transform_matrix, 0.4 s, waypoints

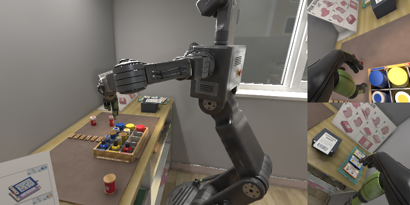R 402 -301 1050, -1 -1 -100, 92 40 -1, 96, tips 15 -12 123, 21 106 124, 4 106 125, -13 107 122, -28 104 102. L 429 327 920, -1 -1 -100, -73 68 0, 32, tips 14 -23 124, 24 -71 125, 7 -70 125, -10 -40 66, -21 -39 59. Base. Camera -265 911 1301, 57 -76 -33, -80 -60 0
right matrix: -0.402 0.915 -0.010 0.402 0.916 0.402 -0.007 -0.301 -0.002 -0.011 -1.000 1.050; gripper: 0.096; thumb: 0.015 -0.012 0.123; index: 0.021 0.106 0.124; middle: 0.004 0.106 0.125; ring: -0.013 0.107 0.122; little: -0.028 0.104 0.102
left matrix: -0.680 -0.733 -0.006 0.429 -0.733 0.680 -0.009 0.327 0.010 -0.002 -1.000 0.920; gripper: 0.032; thumb: 0.014 -0.023 0.124; index: 0.024 -0.071 0.125; middle: 0.007 -0.070 0.125; ring: -0.010 -0.040 0.066; little: -0.021 -0.039 0.059
base: 0.000 0.000 0.000

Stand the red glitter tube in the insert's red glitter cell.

right matrix: -0.402 0.916 -0.008 0.402 0.916 0.402 -0.006 -0.302 -0.002 -0.010 -1.000 1.050
left matrix: -0.590 -0.807 0.000 0.523 -0.807 0.590 -0.003 0.275 0.002 -0.001 -1.000 0.901; thumb: 0.015 -0.023 0.124; little: -0.021 -0.040 0.059
